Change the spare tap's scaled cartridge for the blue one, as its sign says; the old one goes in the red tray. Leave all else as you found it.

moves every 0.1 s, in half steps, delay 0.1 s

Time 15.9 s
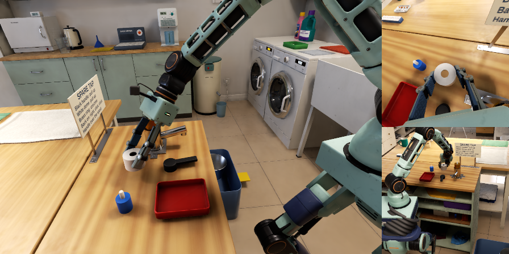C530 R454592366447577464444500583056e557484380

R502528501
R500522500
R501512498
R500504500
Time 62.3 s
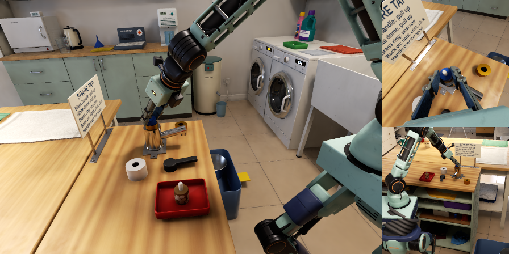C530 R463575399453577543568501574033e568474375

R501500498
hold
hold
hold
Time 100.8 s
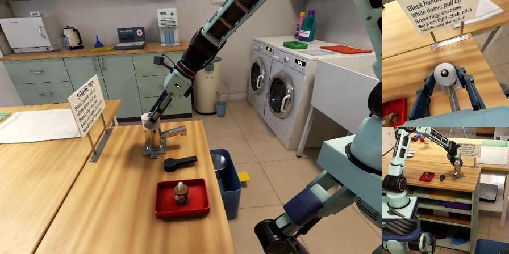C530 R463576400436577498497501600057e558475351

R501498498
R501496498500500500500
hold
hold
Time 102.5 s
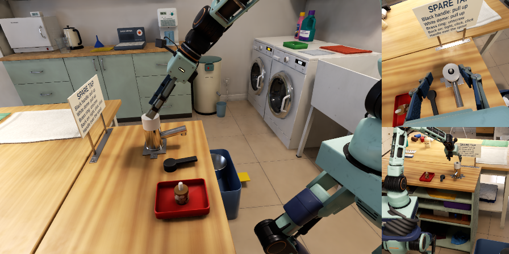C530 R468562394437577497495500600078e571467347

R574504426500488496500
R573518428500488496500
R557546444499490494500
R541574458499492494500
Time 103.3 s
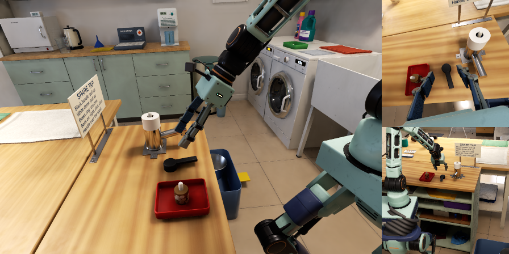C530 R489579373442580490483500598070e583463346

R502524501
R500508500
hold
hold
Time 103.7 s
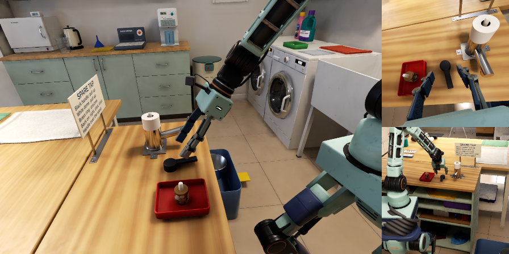C530 R489586373442581489482500598070e577465346

hold
R485518497
R471536493
R465546492
R469540492e445528489
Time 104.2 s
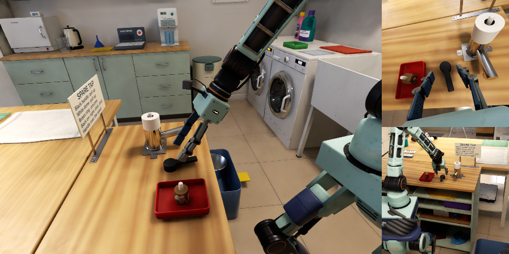C530 R486590373442581490482500598070e571467346

R474534495
R479526496
R483520496
R488518497
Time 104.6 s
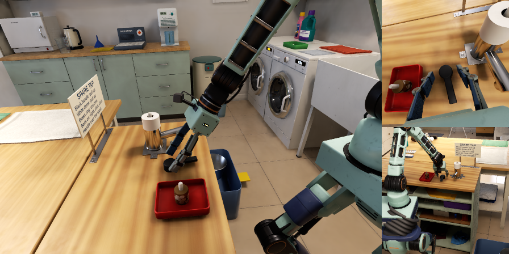C530 R480597371442581489482500598070e562472344

R494512498
hold
R500500500
R500500500500500500460
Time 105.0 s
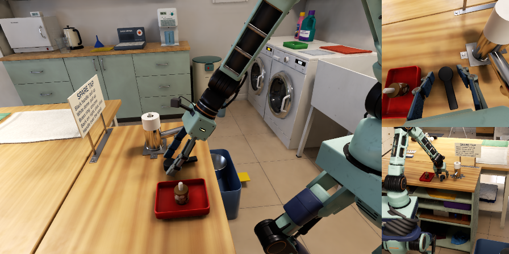C530 R478600371442581490482500598070e559474344

R500500500500500500460
R500500500500500500460
R500500500500500500460
R500500500500500500460
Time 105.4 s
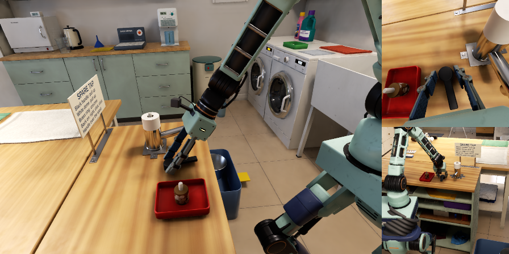C530 R478600371442581490482500598041e559474344

R500500500500500500490
R500500500500500500490
R500500500500500500490
hold
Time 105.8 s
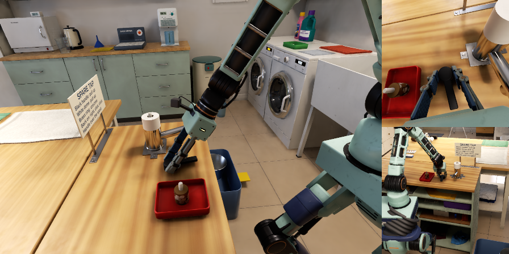C530 R478600371442581490482500598041e559474344

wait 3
R499470502
R497436501500502500500
R500410500
R500400500500502500500
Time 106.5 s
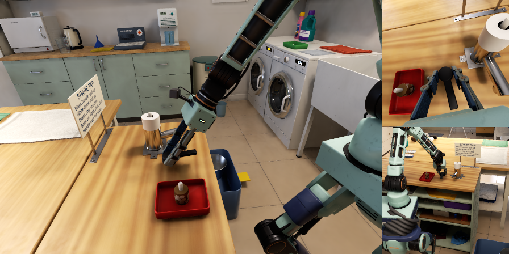C530 R478591371442581490483500598041e564471344

R498396503500502500500
R492398509500504500500
R481414530500508500500
R467432555500512500500
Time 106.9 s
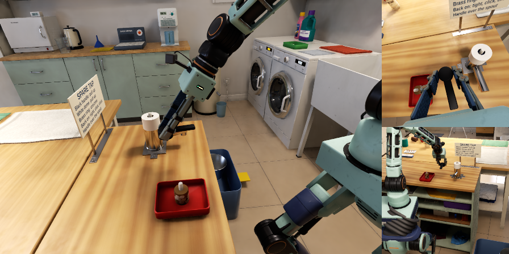C530 R477568372442581491485500599041e579464343

R457462575498514499500
R450486585500516500500
R454504580502512501500
R462508566502510501500
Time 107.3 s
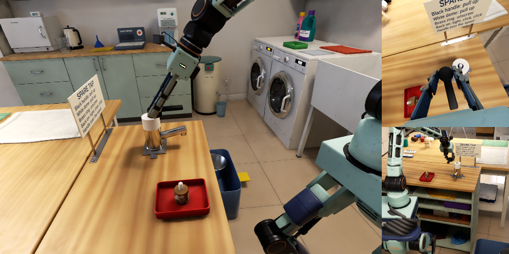C530 R468561389442581497495500600041e573466343

R471510553
R478510538
R490506520
hold
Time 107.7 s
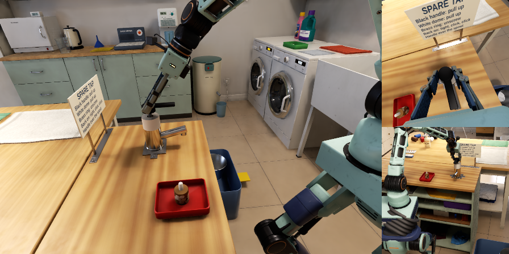C530 R463563399442581499498500600041e563471346

hold
hold
hold
R500508500
R503518499500502500500
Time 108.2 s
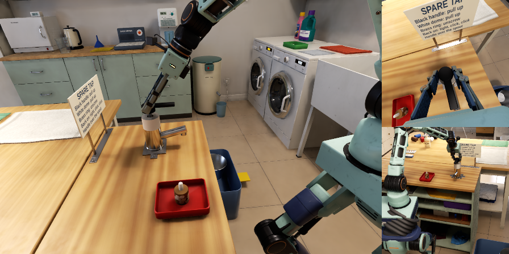C530 R463563399441581499498500600041e563471346

R503524499
R500524500
R496524500498500499500
R494528498499500497500
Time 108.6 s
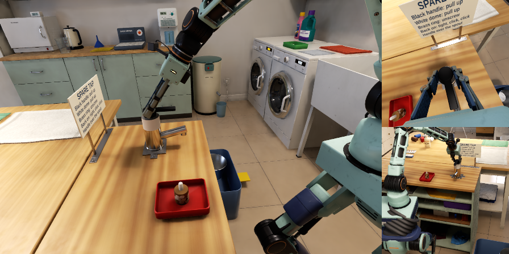C530 R463567399441581500499500600041e561472347

R492538497500500496500
R492546497
R489546498
hold
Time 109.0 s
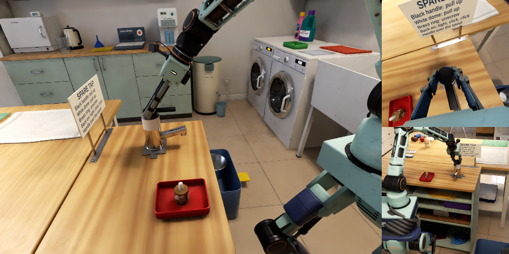C530 R463568399441581500500500600042e560473348

hold
R494530498
R496520500
R498508499501498498500
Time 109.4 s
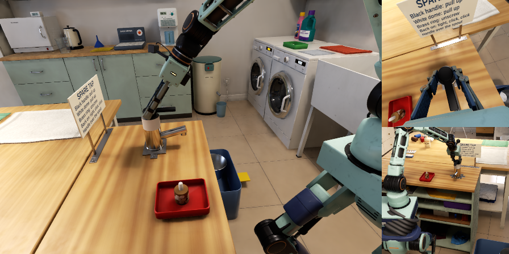C530 R463568399441581500500500600041e560473347

R500496500
R500494500500498500500
hold
hold
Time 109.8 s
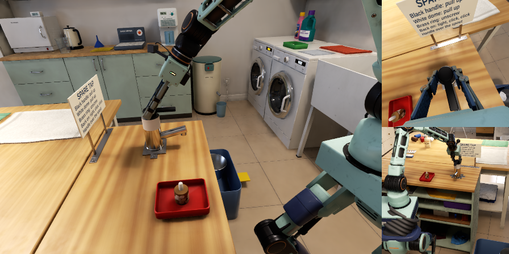C530 R463568399442581500500500600041e561473347

R500494500502498501523
hold
hold
hold
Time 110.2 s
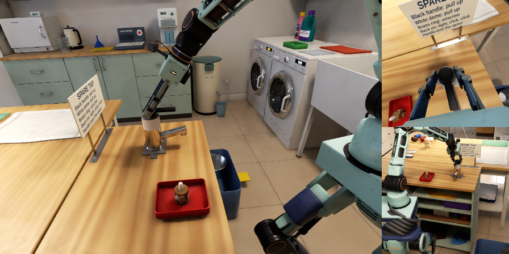C530 R463567399441581500499500600056e561472347

hold
hold
R509486501
R523458501
R538430500
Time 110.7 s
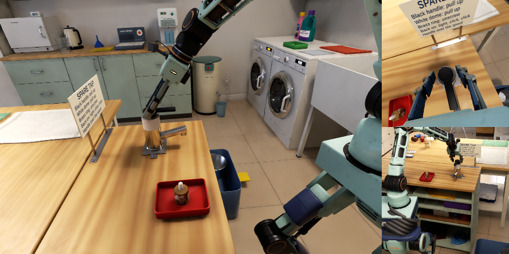C530 R463567400441581500499500600064e562472347

R548414500
R548406500500500500536
R545404500
R535418501
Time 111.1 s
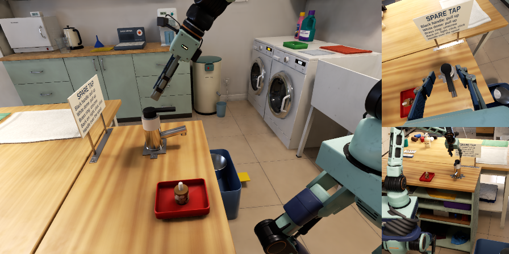C530 R474547399441581500499499600070e580463346

R527438503
R515464503
R506486499
R500498500
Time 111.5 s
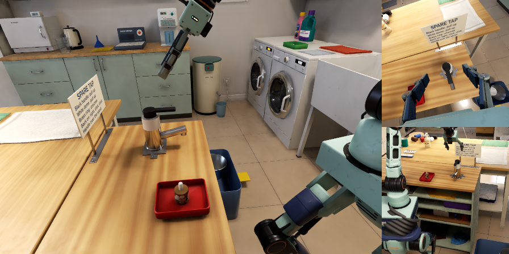C530 R479535400441581500499500600100e586462346

hold
hold
hold
hold
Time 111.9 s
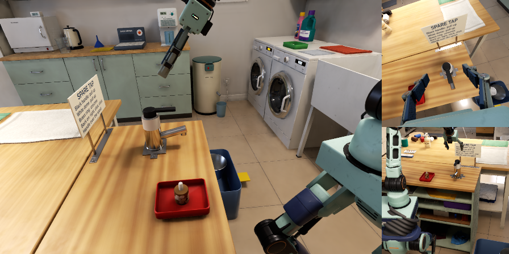C530 R479535400441581499499500600100e586462346

hold
hold
hold
hold
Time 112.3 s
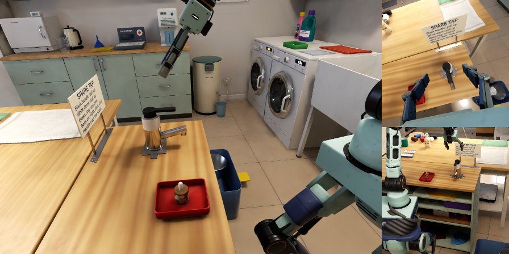C530 R479535400441581499499500600100e586462346

done
